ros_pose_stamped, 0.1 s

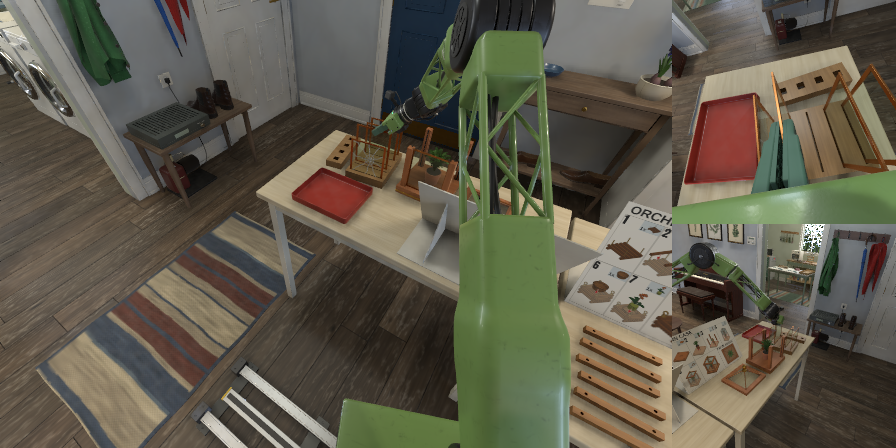R 1048 261 964, 22 69 -69, 95 -31 0, 2. Base. Camera 18 209 1557, 68 13 -72, 18 -98 0
pose: {position: {x: 1.0476, y: 0.2614, z: 0.9639}, orientation: {x: -0.744, y: -0.539, z: -0.319, w: 0.232}}
gripper: {position: 0.0021}
base: {forward: 0.0000, left: 0.0000, turn_left: 0.000}

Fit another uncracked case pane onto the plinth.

pose: {position: {x: 1.0482, y: 0.2539, z: 1.0100}, orientation: {x: -0.760, y: -0.515, z: -0.332, w: 0.218}}
gripper: {position: 0.0000}
base: {forward: 0.0001, left: 0.0001, turn_left: 0.000}
